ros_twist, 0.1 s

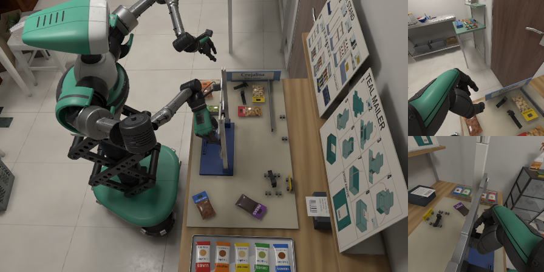R 515 -194 986, 52 -6 -85, -8 -100 2, 13, tips 16 27 124, 15 66 126, 7 43 64, -10 43 57, -22 41 51. L 482 206 1042, 48 0 -88, -1 -100 -1, 16, tips 15 -25 125, 15 -69 125, 6 -43 74, -10 -40 66, -21 -39 59. Base. Camera 574 -945 2079, -9 57 -82, 100 5 -7

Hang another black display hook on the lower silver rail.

right_twist: {linear: {x: -0.003, y: -0.006, z: 0.003}, angular: {x: 0.00, y: 0.00, z: 0.00}}
right_gripper: {position: 0.022}
right_thumb: {thumb_x: -0.006, thumb_y: -0.020, thumb_z: 0.002}
right_index: {index_x: 0.000, index_y: 0.000, index_z: 0.000}
right_middle: {middle_x: -0.005, middle_y: -0.003, middle_z: 0.011}
right_ring: {ring_x: 0.001, ring_y: -0.001, ring_z: 0.016}
right_little: {little_x: 0.000, little_y: -0.006, little_z: 0.013}
left_twist: {linear: {x: 0.054, y: -0.023, z: -0.057}, angular: {x: 0.22, y: 0.26, z: -0.59}}
left_gripper: {position: 0.017}
left_thumb: {thumb_x: 0.000, thumb_y: 0.000, thumb_z: 0.000}
left_index: {index_x: 0.000, index_y: 0.000, index_z: 0.000}
left_middle: {middle_x: 0.000, middle_y: 0.000, middle_z: 0.000}
left_ring: {ring_x: 0.000, ring_y: 0.000, ring_z: 0.000}
left_little: {little_x: 0.000, little_y: 0.000, little_z: 0.000}
cmd_vel: {linear: {x: 0.000, y: 0.000}, angular: {z: 0.00}}
